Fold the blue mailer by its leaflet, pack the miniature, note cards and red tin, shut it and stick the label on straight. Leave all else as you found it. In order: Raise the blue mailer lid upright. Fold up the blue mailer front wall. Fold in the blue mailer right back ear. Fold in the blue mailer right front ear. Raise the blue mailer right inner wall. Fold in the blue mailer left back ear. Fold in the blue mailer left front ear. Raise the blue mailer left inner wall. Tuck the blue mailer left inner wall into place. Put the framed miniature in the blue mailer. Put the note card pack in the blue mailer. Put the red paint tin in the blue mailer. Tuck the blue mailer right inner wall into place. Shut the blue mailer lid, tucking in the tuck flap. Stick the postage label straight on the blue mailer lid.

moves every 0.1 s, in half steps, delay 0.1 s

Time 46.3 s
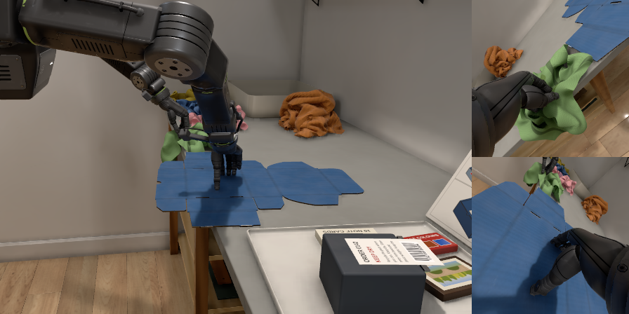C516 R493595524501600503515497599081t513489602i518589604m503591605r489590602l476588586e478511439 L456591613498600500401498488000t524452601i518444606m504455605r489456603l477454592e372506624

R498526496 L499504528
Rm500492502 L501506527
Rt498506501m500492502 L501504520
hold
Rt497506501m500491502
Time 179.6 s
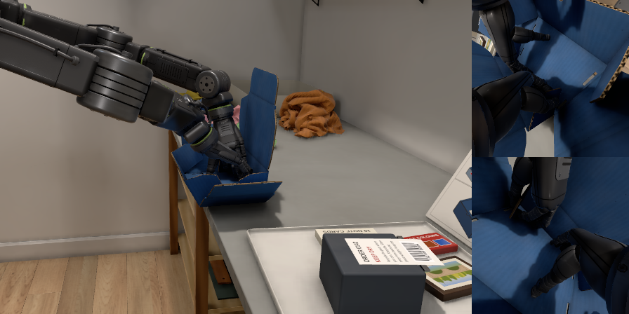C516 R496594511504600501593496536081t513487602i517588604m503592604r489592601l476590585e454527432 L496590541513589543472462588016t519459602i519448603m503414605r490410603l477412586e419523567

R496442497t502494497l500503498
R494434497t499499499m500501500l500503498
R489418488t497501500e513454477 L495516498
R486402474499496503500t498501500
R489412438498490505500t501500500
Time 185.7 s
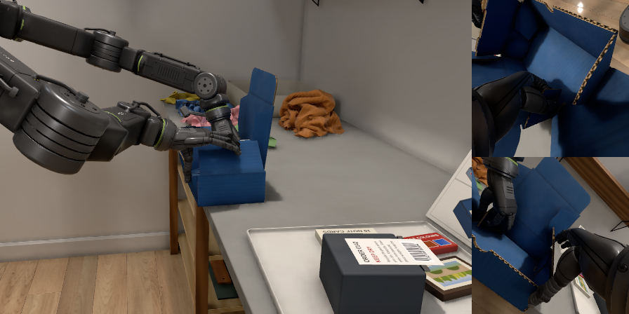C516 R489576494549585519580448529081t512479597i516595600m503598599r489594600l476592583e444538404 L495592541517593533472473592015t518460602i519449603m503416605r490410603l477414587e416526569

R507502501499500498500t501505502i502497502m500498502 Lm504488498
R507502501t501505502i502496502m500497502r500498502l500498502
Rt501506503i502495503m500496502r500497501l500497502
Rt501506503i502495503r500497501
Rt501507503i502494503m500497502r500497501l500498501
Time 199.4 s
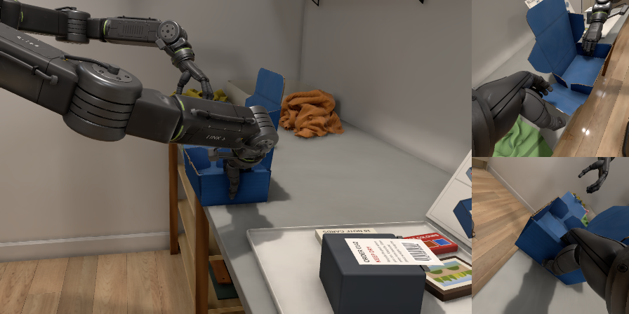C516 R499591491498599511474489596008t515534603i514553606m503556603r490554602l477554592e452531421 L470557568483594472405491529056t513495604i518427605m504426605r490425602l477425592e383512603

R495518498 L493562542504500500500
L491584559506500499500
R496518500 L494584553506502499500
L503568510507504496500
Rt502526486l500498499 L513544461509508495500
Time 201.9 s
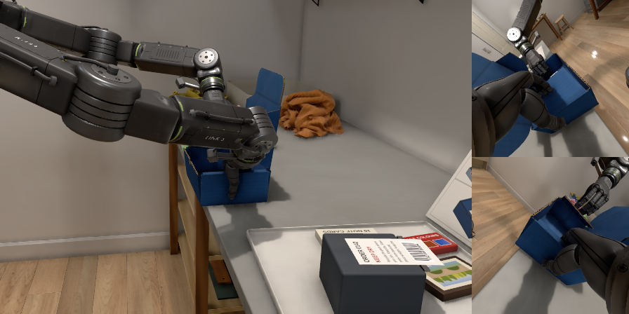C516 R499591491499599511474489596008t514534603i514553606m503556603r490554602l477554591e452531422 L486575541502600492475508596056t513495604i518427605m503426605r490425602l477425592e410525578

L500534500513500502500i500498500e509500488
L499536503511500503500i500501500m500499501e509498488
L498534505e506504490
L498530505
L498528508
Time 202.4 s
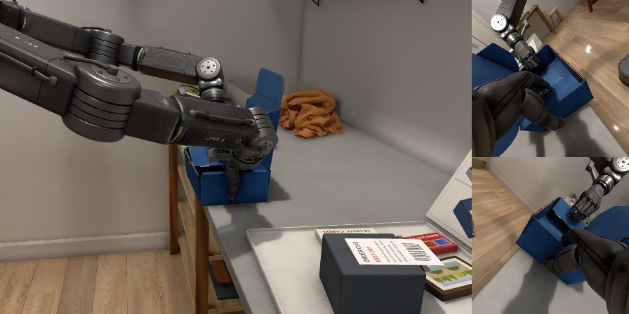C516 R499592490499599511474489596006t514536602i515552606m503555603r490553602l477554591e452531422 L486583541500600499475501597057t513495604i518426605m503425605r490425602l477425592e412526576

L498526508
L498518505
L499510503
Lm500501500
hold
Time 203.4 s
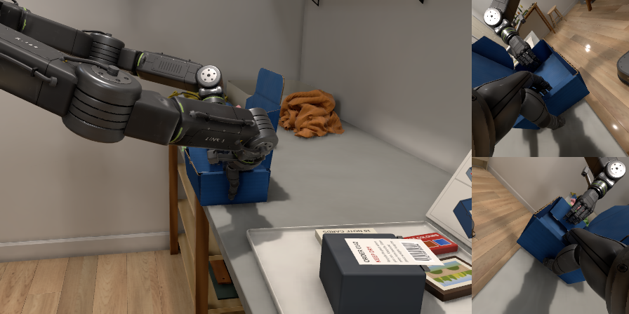C516 R499592490499599511474489596004t514537602i515552606m503555603r490553602l477554591e452531421 L486587542500600500475500597050t513488605i518425606m503425605r490429602l477425592e412527575

Lt502483501i500513500m500510501r496510500
Lt502484498i502507501m499507502r497511499
Li502507501m499508501r498512498
Lt502481495i503506501m500509500r500512498
Lt502475492i501508500m500510499r501511498
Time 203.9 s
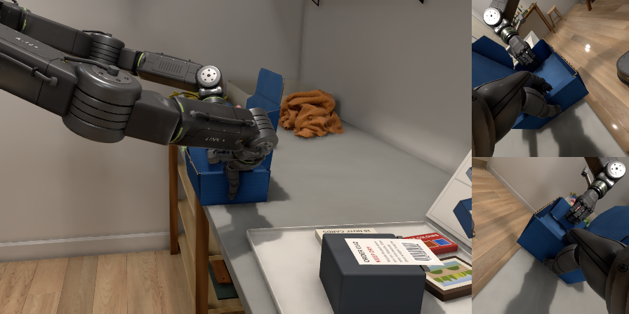C516 R499592490499599511474489596004t514537602i515552606m503555603r490553602l477554591e452531421 L486587542500600500475500597023t515472605i520436607m502436607r485439602l475425592e412527575

Lt502475491i499510499m501510499
Lt501475490i498510498m501510498
Li498510499m501510498r501506498
Lt500480492i498509499m500511497r501506498
hold
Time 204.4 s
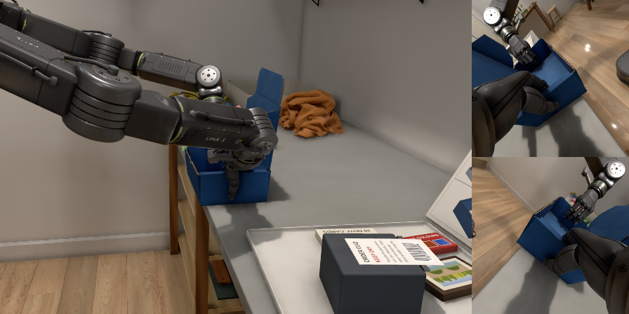C516 R499592490499599511474489596004t514537602i515552606m503555603r490553602l477554591e452531421 L486587543500600500475500597005t514465605i518448606m503447606r487447601l475425592e411527576

Lt497497497i499512496m500510496r501505498
Lt496499498i499513496m501511496r501506498
Lt495501498r501506498
L501500497503498501500t500493498i500501500m501499501r502499502l502502500
Rt503522488i502478491m500499500r500496499l500499500 L501502497513498502500t503478492i500504498m500499500r502502503l502507500
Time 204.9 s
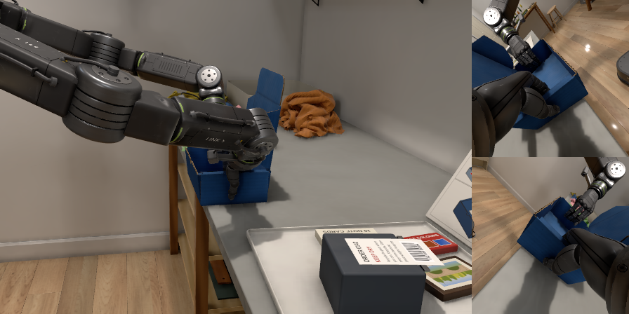C516 R499592490498599511474489596004t514537602i515552606m503555603r490553602l477554591e452531421 L486587542500600500475500597006t512472605i517454605m503454604r488452599l475426592e412527575

L502506495518500504500t505467484i499510495m500502498r501504503l501512500
L502504492507500501500t505466482i499515493m500507496l501515499
L502502495489500497500r501505498l500517499
L501502497474500494500r501507497l500517500
L499502498468500492500i497513494m501505498
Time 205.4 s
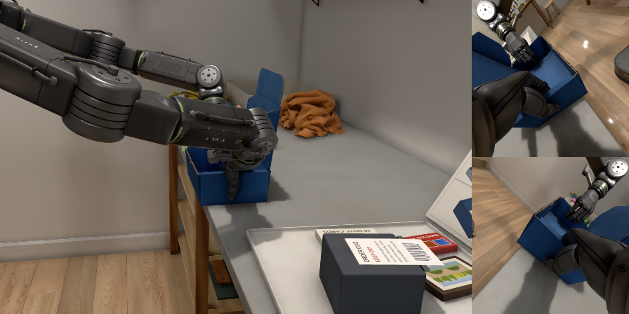C516 R499592490499599511474489596004t514537602i515552606m503554603r489553602l477554591e452531422 L486587542500600500474500597003t514470605i520454605m503453604r490453603l476449592e412528575

L497502499468500492500r500505498
L499502498470500491500r501506497l502503499
L501502497477500494500
Ll503505498
L501502493493498499500
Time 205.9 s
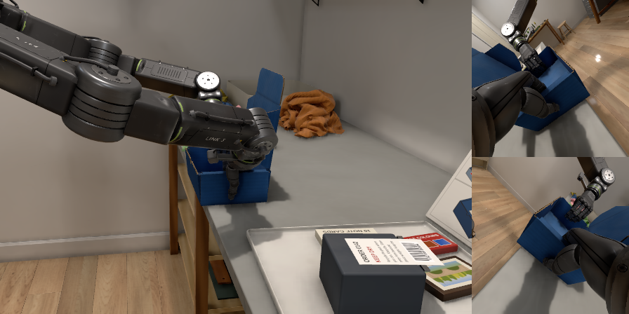C516 R499592490499599511474489596004t514537602i515552606m503554603r489553602l477554591e452531422 L486587543504598482476519595004t513469605i515454605m504452605r489452603l476451593e410532575

Lt505468483l502505499
hold
hold
L502508495488498495500t504473488i502510496m499503499r501506497
L500512496478498494500t503477490i502508497m499502499r501505498
L500518496473498492500t502480493i502506498m499501500
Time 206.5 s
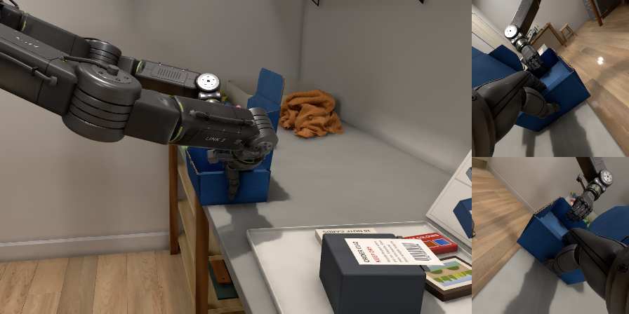C516 R499592490499599511474489596004t514537602i515552606m503554603r489553602l477554591e452531422 L486587543506597476476525594004t513470605i517454605m503452605r490452603l476450593e409533575

L500524496473500492500t502483494i500504499m500500499r500504498
L500528496479500495500t501484495i500505498m501502499r500503499l501506498
L500530496t501484495l501505498
L499532494t501485495i500504498r500502499
L499534494496496500500t501485496m500501500l501504499
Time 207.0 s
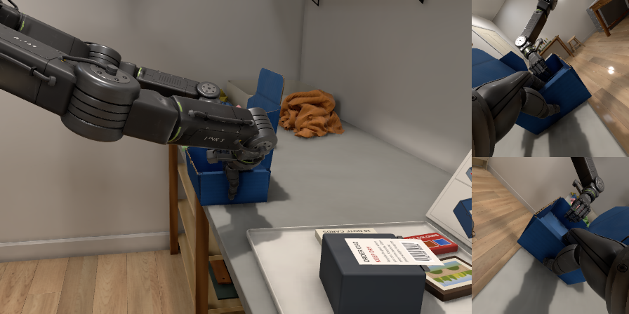C516 R499592490499599511474489596004t514537602i515552606m503555603r489553602l477554591e452531422 L486588543510593465478537590006t513471605i518453605m504452604r489452603l476448592e411535570

L499538494t501486496l501503499
L499536494
L499536494495498503500t501486496i499503499l500503499
L497536495l500502500
L497536495l500501500
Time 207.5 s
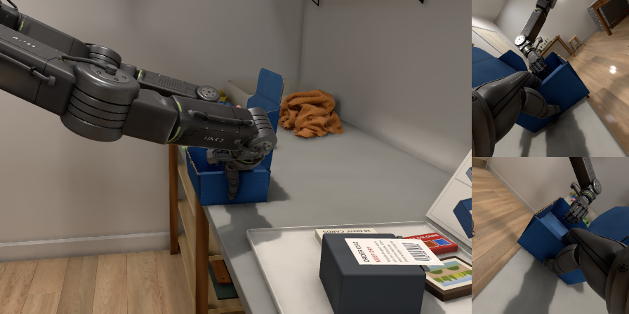C516 R499592490499599511474489596004t514537602i515552606m503555603r489553602l477554591e452532422 L487591543511593464478538590007t513472605i517453605m504452605r489452602l477447592e412536568

hold
Ll500502500
Ll500502500
hold
R498512501 L496530493496498505500t501483494i500506498m500501499
R500506500498500501500 L496524493506498506500t502474489i500511496m500504498r501503499
R500502500 L498518492515498508500t504465483i499515494m500506497r501504498l500503499
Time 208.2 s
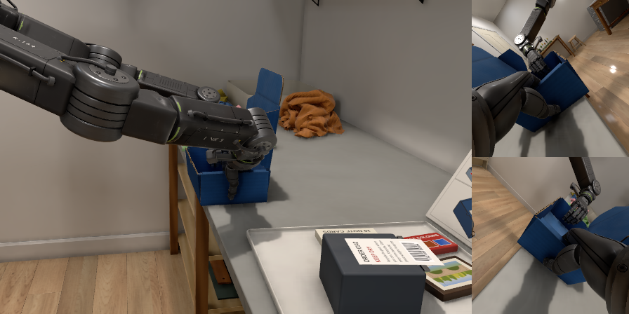C516 R499592490499599511474489596004t514537602i515552606m503555603r489553602l477554591e452531422 L487591543511593465478537590007t513472605i518453604m504453604r489452602l477444592e412536569

R500502500500500500500 L498512492524498510500t504465483i499515494
L498506492527498508500e499484519
L500500491527500508500i499515493r500504498e502476512
R497502499 L500496491526500506500
R497496499 L499490494518500504500
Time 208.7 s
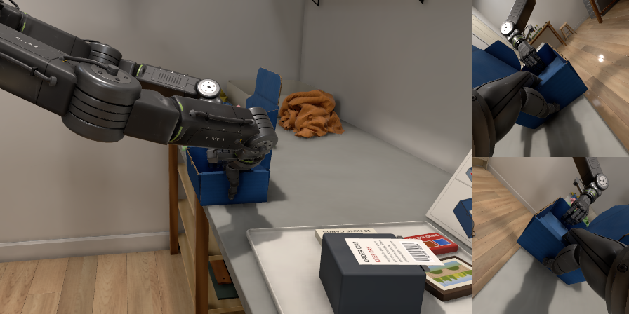C516 R499592490499599511474489596004t515537602i515552606m503555603r489553602l477554591e452531421 L487591543506599484476517596004t513469605i517453605m503452604r489451602l477447591e410532574

R493490499 L494486494
R470486496500498500500 L476482493503498501500
R447482490500496500500 L453484489500496500500
R429484486500494500500 L438486486500496500500
R423484484500494500500 L435488485
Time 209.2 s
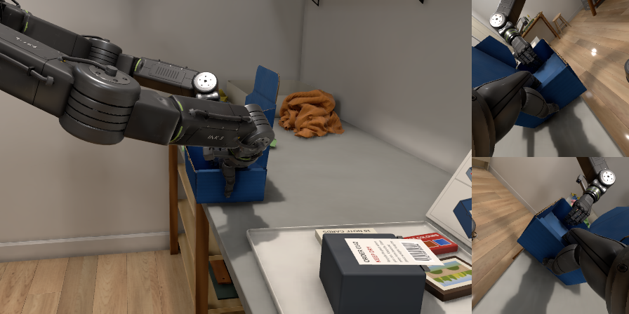C516 R494589489499599511473489596004t515536602i515552606m503554603r489552602l477553591e450530412 L483588542505599491475510596004t512469605i514453604m503452604r489451602l477447591e404531582

R423486484500494500500e486490444 L435490485498496501500e452494546
R429486486500494500500 L435490485498494501500
R451490493 L435488485498494501500
L440488485
L458492489498496501500
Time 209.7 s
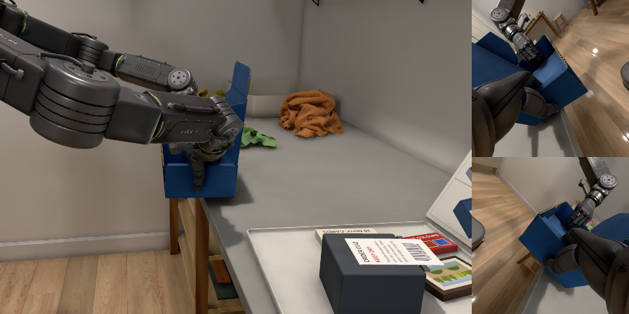C516 R480587486499599510469490595004t515536602i515552606m503554603r490551602l477553591e448528402 L468586539506599491472510595004t511469605i514454604m503452604r489450602l477447591e393529592

hold
L494500497t506467482i502515493r501503499
hold
hold
hold
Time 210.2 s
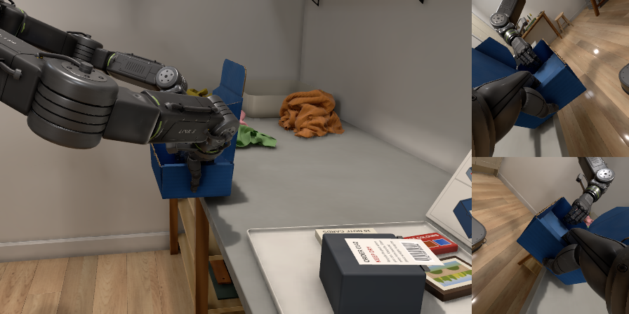C516 R480587486499599510469490594004t515536602i515551606m503554603r489552602l477553591e448529402 L464585538505599491471510595004t512469605i514453604m503452604r490451602l477447591e391529593

B504498499
B512495498
B522492498
R506504499501500502500 B530489497
B537485495
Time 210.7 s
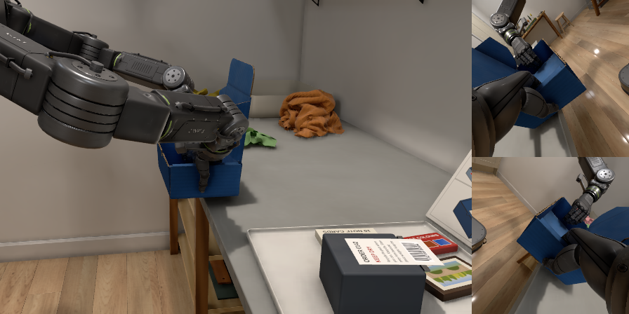C516 R488586485499599510469490595004t515536602i515551606m503554603r489552602l477553591e456529401 L473585536505599491471510595004t512469605i514453604m503452604r490451602l477447591e401529592

Rt501523488 B544483494
B549481494
Li502516493 B551480494
B553479494
Li500515493 B554479494
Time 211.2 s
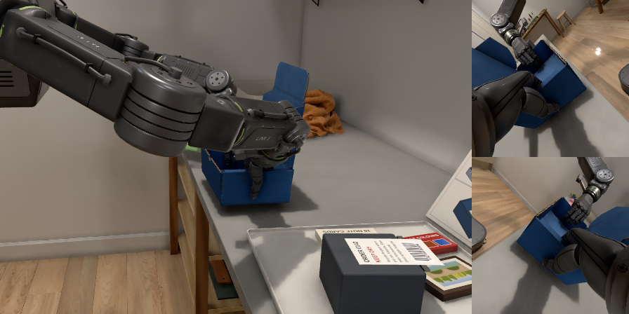C516 R517587479498599511471489595005t515536603i515551606m503554603r489552602l477553591e482529396 L503585530505599491473510596003t516469605i524454605m503452604r490452602l477447591e431529588

Li494509496r500502500 B552479494
B549481494
Lt501467482i494511495 B545483494
Li496514493m500508496r500504498 B539485495
B532487496
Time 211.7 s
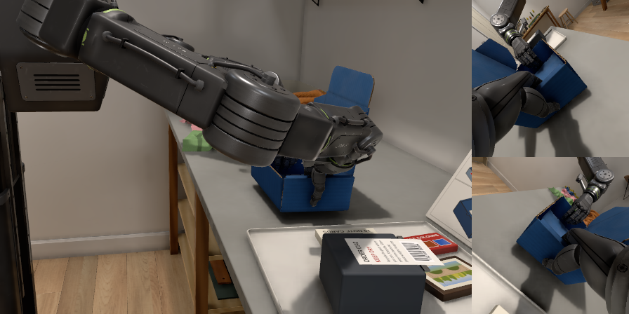C516 R544587472499599511473489596005t514535603i515551606m503554603r489552602l477553591e507529390 L531586524504599491475510596004t514468604i518452605m503451605r489451603l477447591e460529584

Li499516493m501508496 B524490497
R494496501 B515494498
hold
L496496500499500498500
Lt502468483i497514494
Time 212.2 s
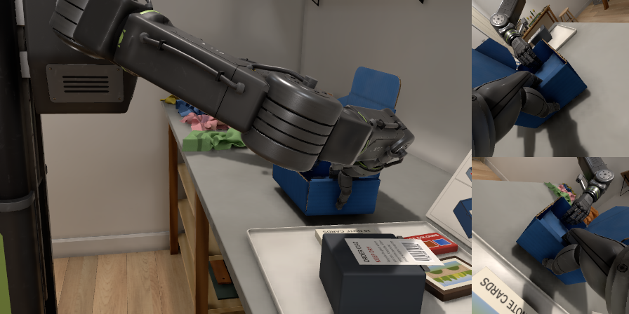C516 R551587470499599511474489596005t514535603i515551606m503554603r489552602l477553591e514529388 L539585522505599491476510597003t515468605i520453605m503452605r489451602l477447591e469529582

hold
hold
hold
L499500498
R496498502t502524487
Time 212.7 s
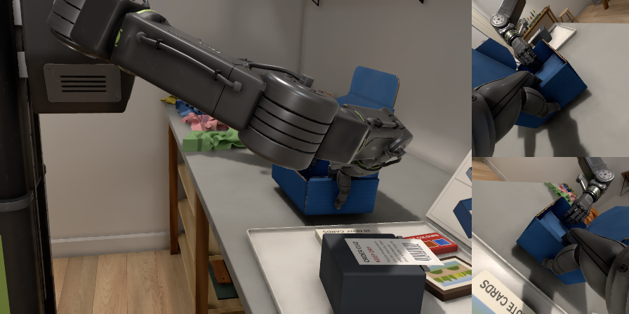C516 R551587470499599511474489596005t514535603i515551606m503554603r489552602l477553591e514529388 L539585522505599490476510597004t515468605i520452605m503452605r489451602l477447591e469529582

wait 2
Li497515493
L499498498
R498500501 L499500498
R498514496 L502514495
R501528493 L505528488
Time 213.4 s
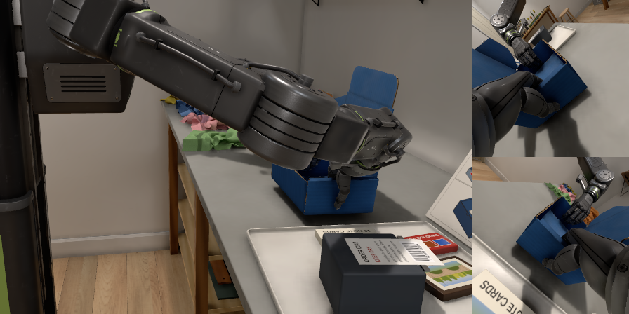C516 R551587470499599511474489596005t514536603i515551606m503554603r489552602l477553591e514529388 L539586522505599490476510597004t515469605i521453605m504452605r489451602l477447591e469529582

R502528495500502500500 L506530490
R501520497 L503520494
R498512501 L498512496
R496510502 L498510496
hold
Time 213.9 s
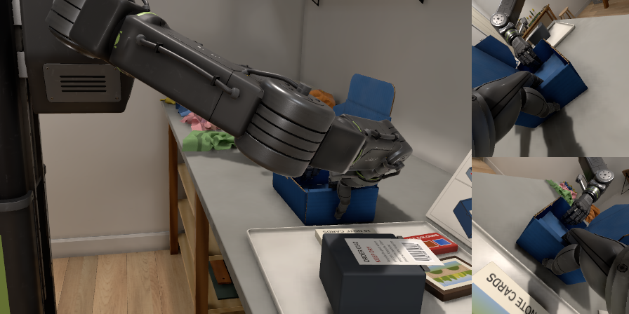C516 R551592469499599511475489596005t514535603i515551606m503554603r489552602l477553591e513531389 L539591521505599490476510597004t515469605i521453605m504452604r489451602l477447591e470532580

hold
L501502497
Lt501468482i496516493r501503499
hold
Rt501519491i501485495r501498500 Lt500475488i496513494m500506497r501502500
Rt500507498i501495499r500499500 Lt500491497i498504498m500502499r500501500
R498504501t500499500i500501500m500501500r500501500l500501500 L499500498t500501500i500499500m500499500r499500500l500499500
Rt500499500i500501500m500502500l500502500 Lt500501500i501498500m500498500r499498500l500498500
R498502501t500498499i499502499m500503500r500502500l500503500 L500498500t500501500i501498500m500498500r500497500l500497500
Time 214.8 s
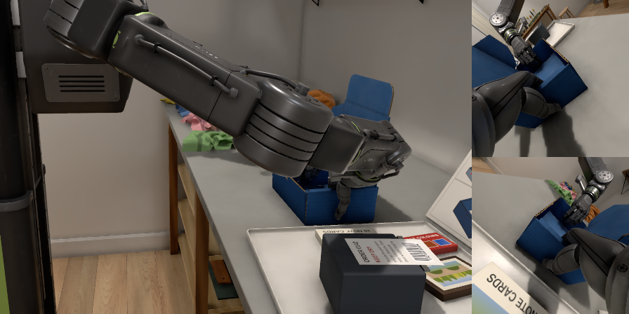C516 R551592469499599511475489596007t514534603i515552606m503555603r490553602l477554591e513531389 L539591521505599490476511597007t515471605i520452605m503451604r489451602l477446591e470532580

Ri500502499m500503500r500503500l500503500 Lt500501500i501497500m500497500r500497500l500497500
R497496499t500493500i500507499m500506501r500506500l500506500 L499496498t500506499i501494500m500494500r500494500l500494500
Rt499482501i501512500m500512502r500509500l500510500 L499494498t499512499i499489500m500489501r500489500l500489500
R497492499497500499500t499477501i502515500m500517502r500515500l500515500 L497492499t498516499i498485500m500487501r500489500l500485501
R492474502488508499500t499478501i502516500m500519502r500513501l500517500 L497474499t498517500i498483500m500485501r500487500l500486500
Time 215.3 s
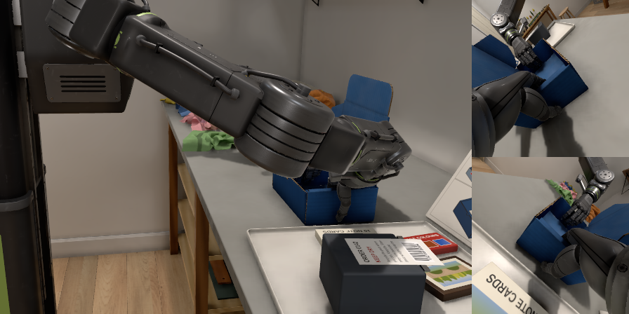C516 R551592469499599511475489596029t514522604i515562605m503565604r489561602l477563591e513531389 L540591521505599490476511597024t514480604i521443605m503442605r489441602l477436591e470532580

R484456504478514498500t499480501i502516500m500519501r500518500l500516497 L497454499t499515500i498484500m500484500r500484500l500486498
R476450502481512499500t500483501i501514501m500519498r500519500l500514495 L498438501l500492498
R476454497t500483498i501517498m500519494r500517498l499514493 L497432499m500494500l500497499
R477458494t500485495i501515495m500516492r500515496l500510494 L497432499i499498500l500502501
R477458494t500489495m500509495r500510497l500507495e499476482 L494436506503500501500l500502501e502466512
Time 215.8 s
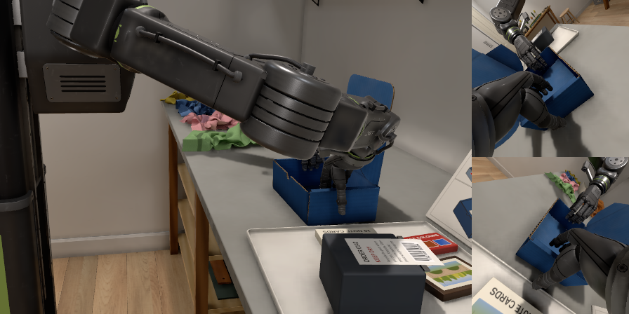C516 R548583469500600500481500598081t513492604i517588605m503595602r489588602l477588586e514524386 L539580521505599490476511597059t513497604i518425605m503425605r489424602l477421590e469527583

R477448492500502500500i500505497m500502499l500504497 L470446537510500506500e483458527
R480438484500504500500t500498499m500498502 L447460565519496510500
R496444446t499500500m500496503 L453474573516478509500
R512458405m500496502 L476484561508456507500
R538474377501498497500t500499500m500497502 L497490549502442504500
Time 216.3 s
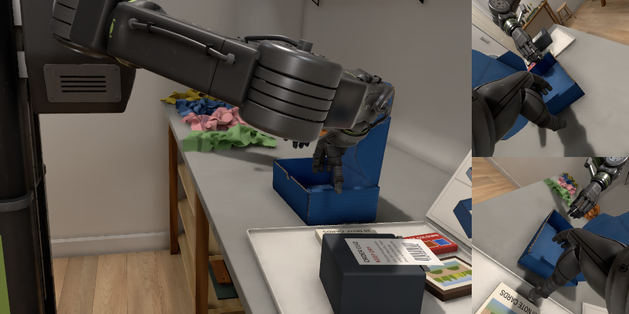C516 R545572463501600500483500599081t512484600i518595601m503598601r489596599l477593582e511518377 L533570532501600500468501595060t513497604i518424605m503424605r489424602l477422591e461519590

R560486370502496495500t501500500m500498501 L504492541501440502500
R579496378502490487500e478490471 L504494528500458500500
R591504387506484481500e493496490
R597508393506482477500
R597512393506482474500 L498500501
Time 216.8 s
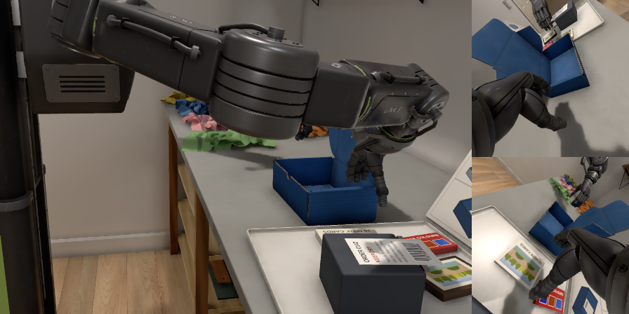C516 R561570436509600504476499597081t513484600i518595601m503595602r489596599l477593582e506516370 L533568538500600500440500580060t513497604i518424605m503424605r489424602l477422591e456517593

R593510398506482474500
R584510407505484475500
R560508434503488480500
R534506461501492488500
R514502483
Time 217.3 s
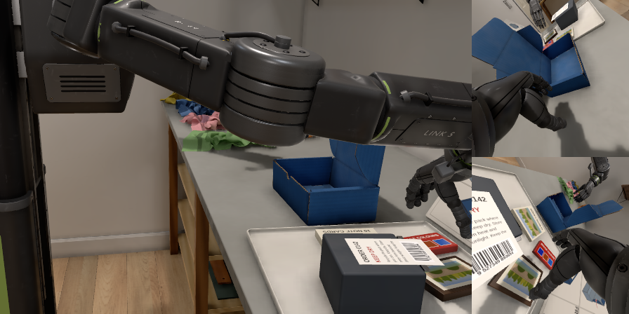C516 R579572417524596510464499593081t513484600i518595601m503595602r489596599l477593582e509519374 L533569538500600500440500580060t513497604i518424605m503424605r489424602l477422591e456517593

hold
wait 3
R498498501
hold
R496496500 L496498502
R496496500
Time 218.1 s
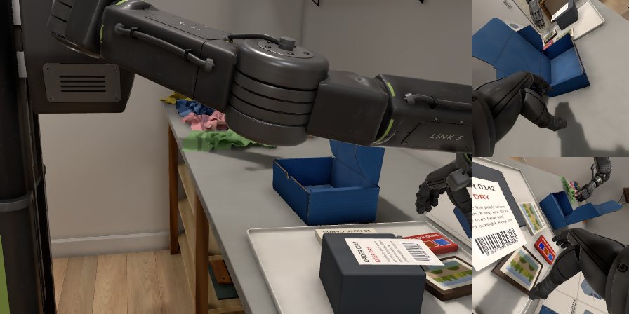C516 R581572416526596510463500593081t513484600i518595601m503595602r489596599l477593582e509518375 L533569538500600500440500580060t513497604i518424605m503424605r489424602l477422591e456517593

hold
L498500501
hold
hold
R503514501t500498499i500502499m500502499r500502499l500502499
R506530499500498500500
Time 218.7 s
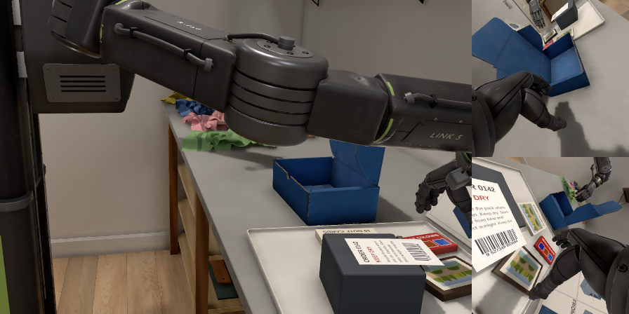C516 R581572416526596510463500593081t513484600i518595601m503596602r489596599l476594581e509519375 L533569539500600500440500580060t513497604i518424605m503424605r489424602l477422591e456517593

R509542500t500498499
R509544500500498500500
R505544502
R503544501499498498500
R499544498e510514522
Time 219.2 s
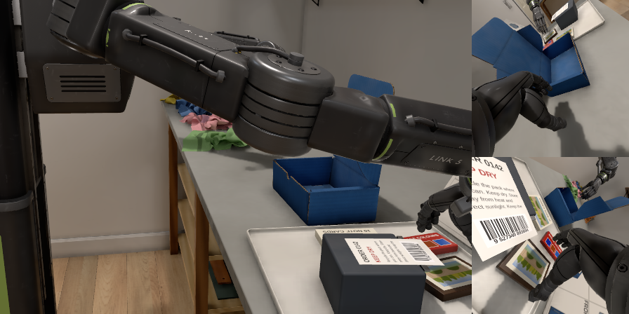C516 R583582416525596511462500592081t513482599i518597600m503597601r489598598l476595581e512523381 L533569539500600500440500580060t513497604i518424605m503424605r489424602l477422591e456517593

R497544499
R497542499
R496542502
R497532499
R496522500
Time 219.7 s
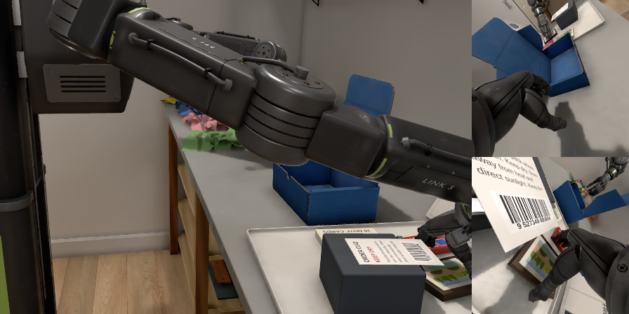C516 R583592416525596511461500592081t513482599i518597600m503597601r489598598l476595581e513527385 L533569539500600500440500580060t513497604i518424605m503424605r489424602l477422591e455517593

R497510499
hold
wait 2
R496498502t496502501i500496502m500496503r499502500l497499501
Rt497510504
Rt498507503i500496502m500496503r499503499
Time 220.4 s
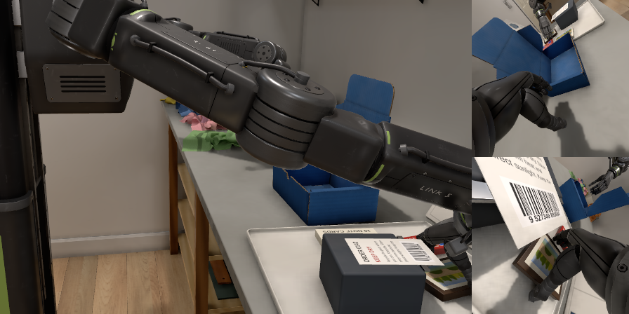C516 R583594416526596510462500592081t511483600i518595601m503596603r489599598l475595581e513528386 L533569539500600500440500580060t513497604i518424605m503424605r489424602l477422591e455517593

Rt501510503i500496502
Rt502518505i500496502r500502499
Rt502518504i500496502r500501500
Rt501518503i500496502
Rt500519502i500496502
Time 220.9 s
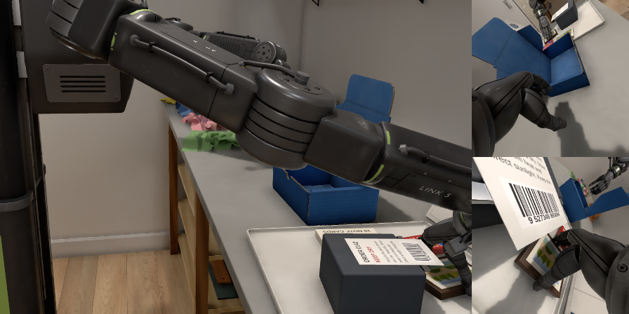C516 R583593416526596510462500592081t511498605i518593602m503593605r488602597l474594581e513528386 L533569539500600500440500580060t513497604i518424605m503424605r489424602l477422591e455517593

Rt500519502i501496502
Ri501496502m500497501
Rm500494501
Rm500492502
Rm500490502
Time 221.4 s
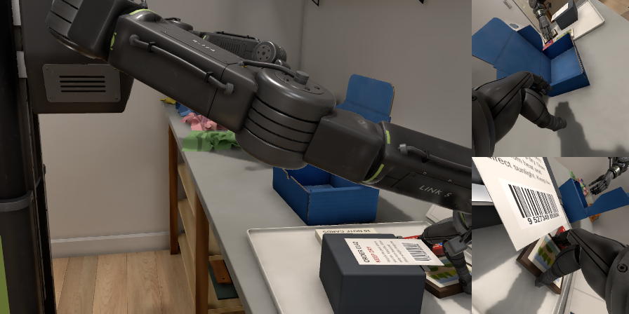C516 R583593416526596510462500592081t510501606i519597601m504595605r488602598l474594581e513528386 L533569539500600500440500580060t513497604i518424605m503424605r489424602l477422591e456517593

R498498501
R497486499
R500468500
R507434501
R514402504m499496500
R508376502m499494501e504446478
R495372503500504500500m499492501e495436462
